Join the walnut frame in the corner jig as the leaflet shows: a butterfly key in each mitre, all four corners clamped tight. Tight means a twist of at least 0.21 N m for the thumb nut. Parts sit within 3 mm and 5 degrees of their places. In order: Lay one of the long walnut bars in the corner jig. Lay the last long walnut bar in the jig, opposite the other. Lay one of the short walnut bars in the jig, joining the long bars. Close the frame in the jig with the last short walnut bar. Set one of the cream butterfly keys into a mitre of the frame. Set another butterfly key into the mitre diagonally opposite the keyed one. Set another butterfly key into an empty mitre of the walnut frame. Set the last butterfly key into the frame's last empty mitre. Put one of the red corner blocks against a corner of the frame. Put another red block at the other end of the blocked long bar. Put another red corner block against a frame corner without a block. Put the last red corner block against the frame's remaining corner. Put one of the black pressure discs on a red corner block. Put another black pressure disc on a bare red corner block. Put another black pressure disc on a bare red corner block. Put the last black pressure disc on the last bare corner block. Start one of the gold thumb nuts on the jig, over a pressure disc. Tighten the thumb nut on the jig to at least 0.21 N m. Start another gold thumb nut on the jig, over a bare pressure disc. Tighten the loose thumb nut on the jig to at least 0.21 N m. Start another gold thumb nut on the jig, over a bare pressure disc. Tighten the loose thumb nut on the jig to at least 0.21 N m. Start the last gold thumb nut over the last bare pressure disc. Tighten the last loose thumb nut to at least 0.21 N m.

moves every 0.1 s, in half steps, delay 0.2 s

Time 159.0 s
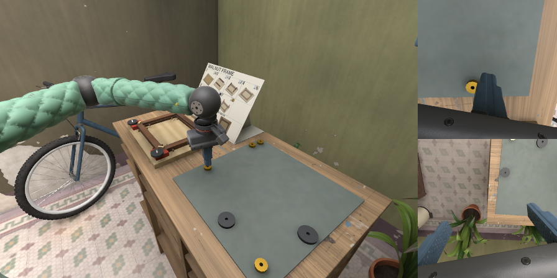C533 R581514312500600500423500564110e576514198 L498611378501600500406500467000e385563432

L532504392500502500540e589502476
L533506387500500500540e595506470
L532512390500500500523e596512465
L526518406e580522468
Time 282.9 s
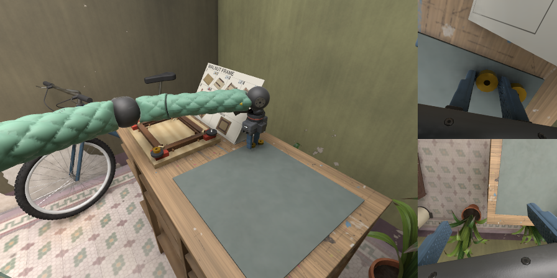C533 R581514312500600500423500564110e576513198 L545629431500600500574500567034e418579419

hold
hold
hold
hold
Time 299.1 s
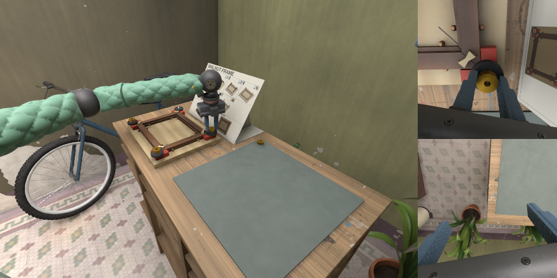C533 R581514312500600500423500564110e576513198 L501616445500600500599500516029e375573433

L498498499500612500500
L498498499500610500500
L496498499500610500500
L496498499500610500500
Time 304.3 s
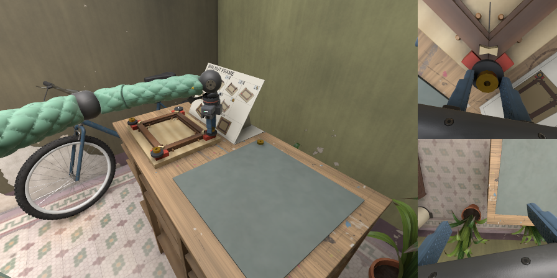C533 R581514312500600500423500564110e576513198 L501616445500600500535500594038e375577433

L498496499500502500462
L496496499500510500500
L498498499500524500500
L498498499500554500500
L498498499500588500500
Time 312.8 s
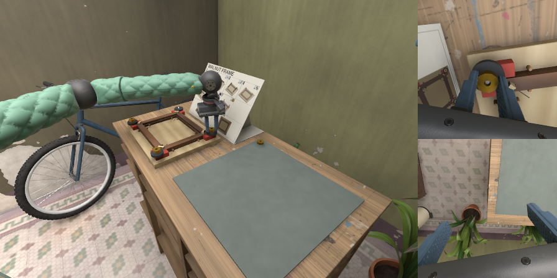C533 R581514312500600500423500564110e577513197 L501617445500600500401500486027e374566434

hold
hold
L498498499500504500514
L498498499500504500510
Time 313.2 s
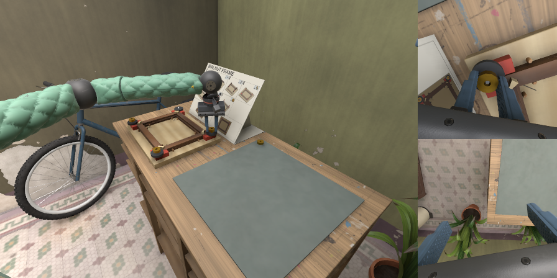C533 R581514312500600500423500564110e576513198 L501617445500600500400500498027e374566434

hold
hold
hold
hold
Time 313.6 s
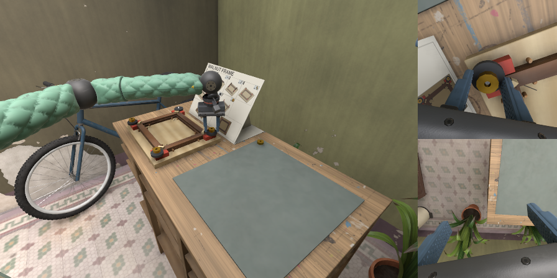C533 R581514312500600500423500564110e576513198 L501617445500600500400500500037e374566434

L496492499
L496478499
L499462498
L506458490500498500500
L516464475500496500506
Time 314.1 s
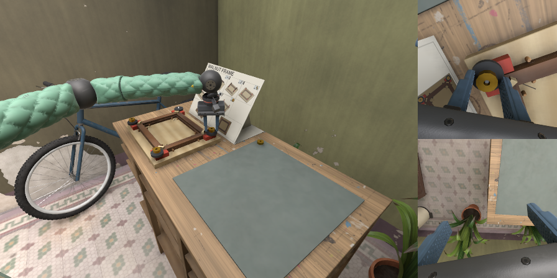C533 R581514312500600500423500564110e576513198 L501614445500600500400500500037e374564434

L536478451500490500500
L556488433500484500500
L575496432500478500500
L585496446500476500500
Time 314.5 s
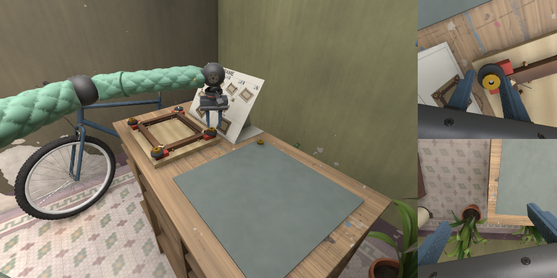C533 R581514312500600500423500564110e576513197 L507609437500600500400500495043e382563433

L593498468499474498500
L601496489499474498500
L608498516500472500500
L612502531500472500500
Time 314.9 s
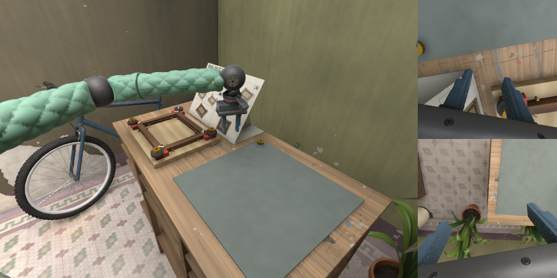C533 R581514312500600500423500564110e577513198 L526609428500600500403500477043e402563428

L603514536501476498500
L586526534501482498500
L554536524501490498500
L522536513
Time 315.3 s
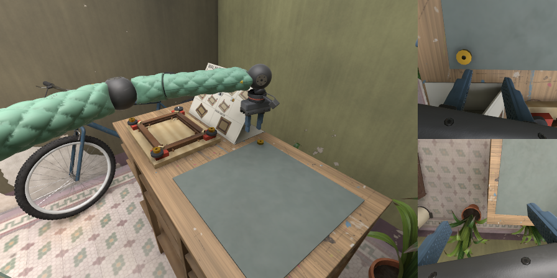C533 R581514312500600500423500564110e576513198 L549611434499600499409499459043e425562417

L502524508
hold
hold
hold
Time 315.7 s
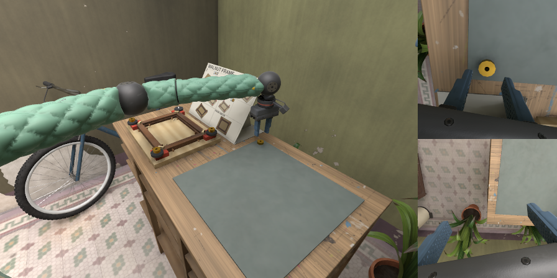C533 R581514312500600500423500564110e576512198 L555617436500600500410500457043e429564415

L498512499
L498528499500498500500
L496542499
L496544499
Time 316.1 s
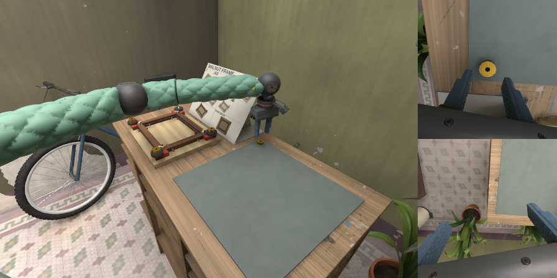C533 R581514312500600500423500564110e576513198 L555619436500600500410500457043e429566414

L496538499
L498520499
L498508499
hold
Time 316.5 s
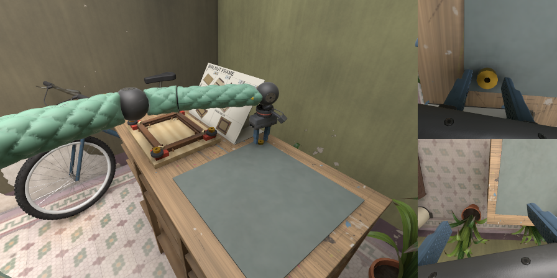C533 R581514312500600500423500564110e576512198 L555628436500600500410500456043e429570414

hold
L496496499500500500460
L496498499500500500460
L498498499500500500460
L498498499500500500464
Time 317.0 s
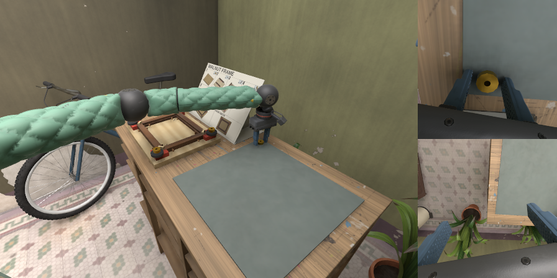C533 R581514312500600500423500564110e576512198 L555629436500600500410500456043e429570414

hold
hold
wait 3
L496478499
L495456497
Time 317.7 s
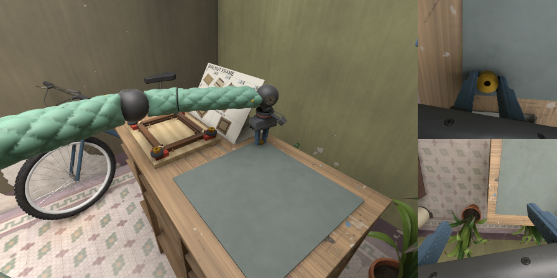C533 R581514312500600500423500564110e576512198 L555629436500600500410500456028e429570414

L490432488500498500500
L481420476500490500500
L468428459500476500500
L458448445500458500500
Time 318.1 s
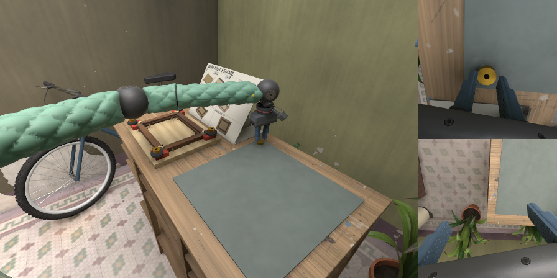C533 R581514312500600500423500564110e576512198 L554620434500600500411500455028e426564416

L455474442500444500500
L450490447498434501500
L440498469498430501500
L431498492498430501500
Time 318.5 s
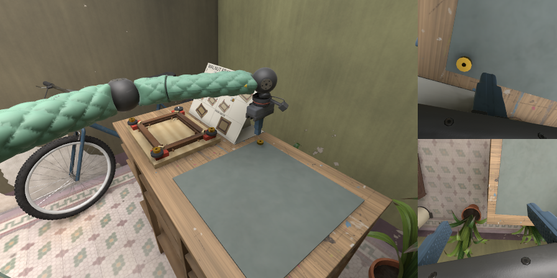C533 R581514312500600500423500564110e576512198 L545611424500600501430501428000e417563421

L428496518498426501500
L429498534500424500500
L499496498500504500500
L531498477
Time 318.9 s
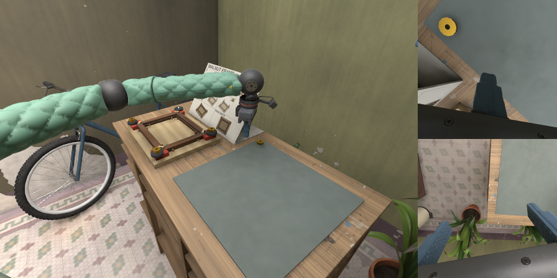C533 R581514312500600500423500564110e576512198 L532610424500600500477500403000e403565427

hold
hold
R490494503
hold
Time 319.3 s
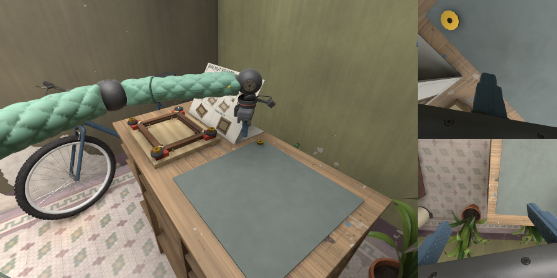C533 R582514312500600500423500564110e577513198 L534611422500600500468500405000e407565425

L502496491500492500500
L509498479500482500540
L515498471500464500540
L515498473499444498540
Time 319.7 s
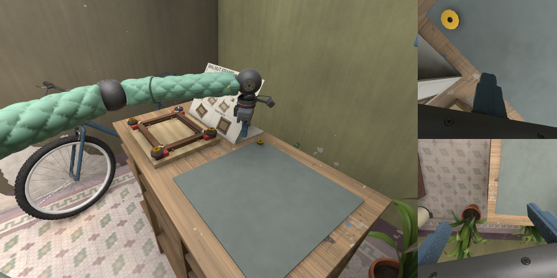C533 R581514312500600500423500564110e576513198 L534610421500600500471500404000e408565425

L517498472501430498540
L518500474500422500520
L523498477500420500500
L527498486500418500500
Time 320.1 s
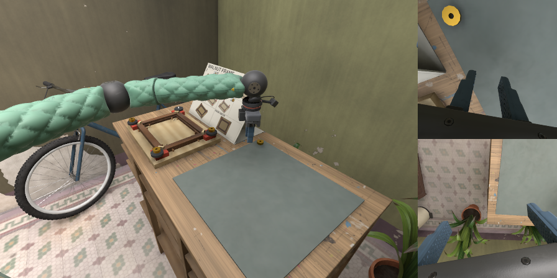C533 R581514312500600500423500564110e576513198 L539611415500600500514500401043e412566423

L529498498500416500500
L526498512500418500500
L520496526502420499500
L514496529502420499500
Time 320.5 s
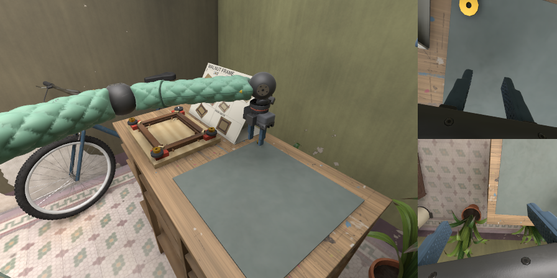C533 R581514312500600500423500564110e576513198 L545611414500600500568500427043e419567420

L509496533501418498500
L509498533499418498500
L510498535500418500500
L509498533500418500500
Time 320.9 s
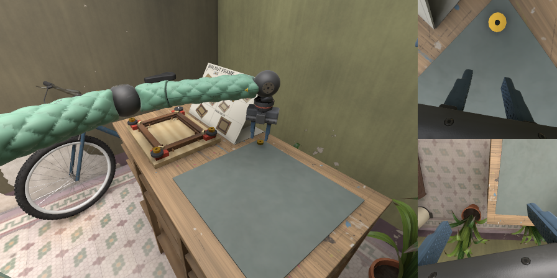C533 R581514312500600500423500564110e576513198 L548611420500600501598500478043e422568418

L507498533502416499500
L508500535502418499500
L508504535500420500500
L508508535500426500500
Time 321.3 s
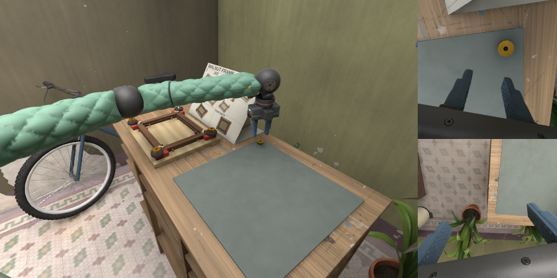C533 R581514312500600500423500564110e576513198 L551612427500600501593500538043e425568417

L507516531500448500500
L505524526500476500500
L503520518502492499500
L500508506
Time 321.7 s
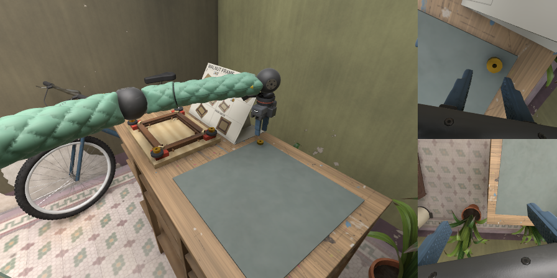C533 R581514312500600500423500564110e576513198 L553615434499600500567501575043e428570414

hold
hold
hold
hold
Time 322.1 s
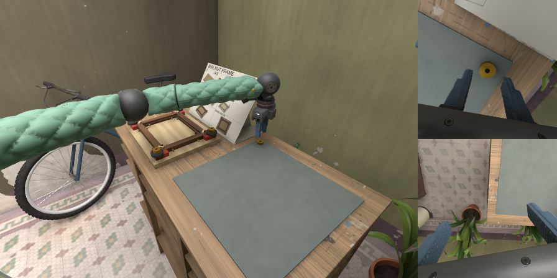C533 R581514312500600500423500564110e576513198 L554617436499600501565500576043e428570414

L500508500499488498500
L502520499499476498500
L499536498500470500500
L499542498500468500500
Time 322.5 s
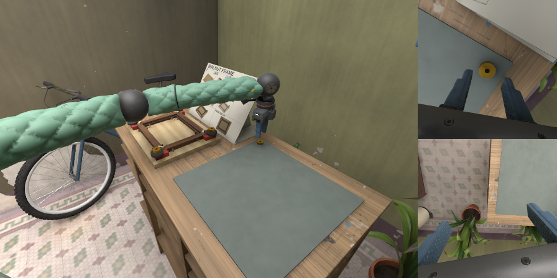C533 R581514312500600500423500564110e576513198 L554620436500600500559500581043e429572414

L498540499500478500500
L496530499499492498460
L496514499499498498460
L496502499500500500460
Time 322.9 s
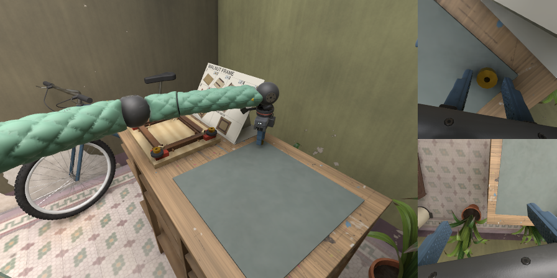C533 R581514312500600500423500564110e576513198 L554628436500600500546500589042e429576413

L498498499500500500490
L498498499500500500490
L498498499500500500490
hold
hold
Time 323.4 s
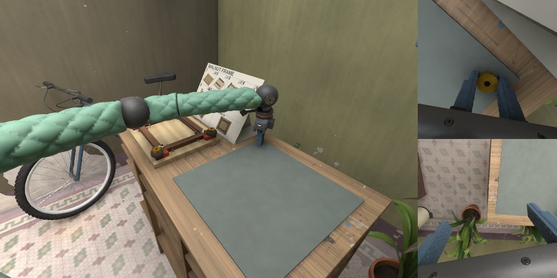C533 R581514312500600500423500564110e576513198 L554629436500600500545500589028e429576413

hold
L498478499
L495458497
L485434492
L470422481
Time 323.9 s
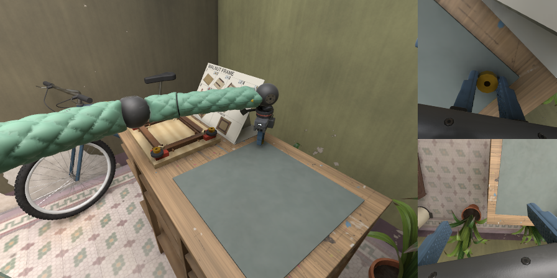C533 R581514312500600500423500564110e576513198 L554625436500600500546500589028e429575413

L452428470500496500500
L437446459498492501500
L427468452498490501500e448522523
L420484450498488501500e444526524
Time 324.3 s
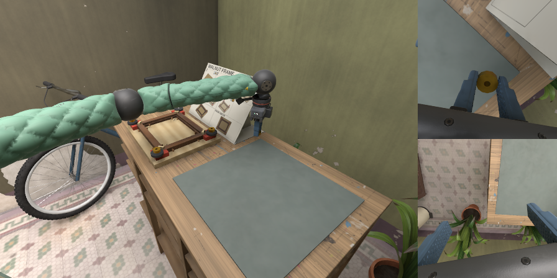C533 R581514312500600500423500564110e576513198 L546612430500600501543499590028e419571419

L418496465498486501500
L417498485498486501500
L414498513498486501500
L412498535498486501500
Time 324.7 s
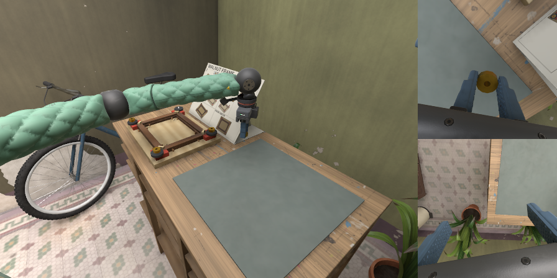C533 R581514312500600500423500564110e576513198 L529610423500600500534499594028e403575426

L410498558498484501500
L407498577500482500500
L406498596500482500500
L411498605500480500500
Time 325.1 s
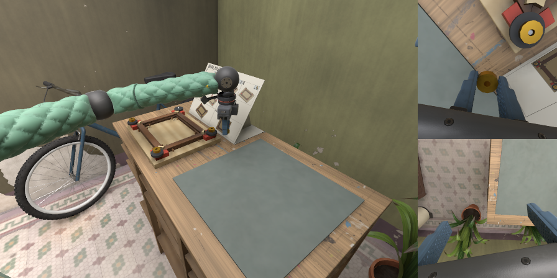C533 R581514312500600500423500564110e576513198 L511610435500600500523500597028e385576431

L411496614501478502500
L417496612501480502500
L415496615500480500500
L417496612500480500500
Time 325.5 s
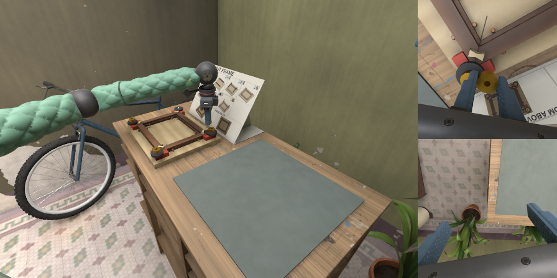C533 R581514312500600500423500564110e577513197 L493610458500600500509500600028e370575433

L416498610502480499500
L415498613502478499500
L415498613502478499500
L417496612500480500500
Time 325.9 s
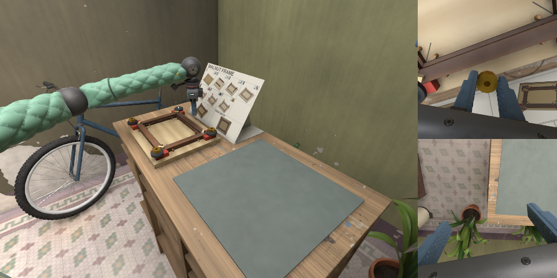C533 R581514312500600500423500564110e577513197 L476610482500600500493500600028e359573434

L420500607502484499500
L427502597502488499500
L448506568
L467506540
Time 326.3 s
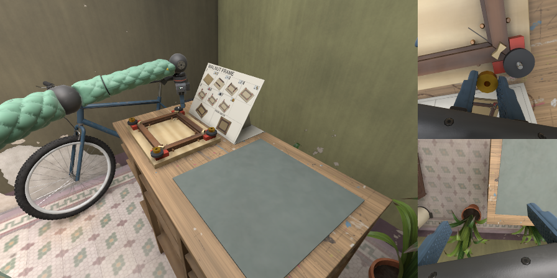C533 R581514312500600500423500564110e577513197 L459611505500600499481501598028e355571435

L484504519
hold
hold
hold
